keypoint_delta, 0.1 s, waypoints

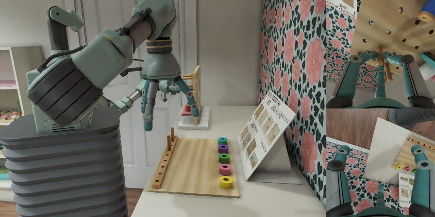R -10 179 598, 0 100 0, 38 0 93, 142, tips 0 -82 147, 71 41 147, -71 41 147. L 113 281 1535, 98 0 -20, 11 83 54, 11, tips 0 13 145, 12 -7 145, -11 -7 145. Base. Camera 530, -1 26 96, 100 5 0

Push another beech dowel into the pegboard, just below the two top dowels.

R500500499501501500500500501t500500500i500500500 L509499499499491494502509506t500492496i489506494m510505495 B500500500
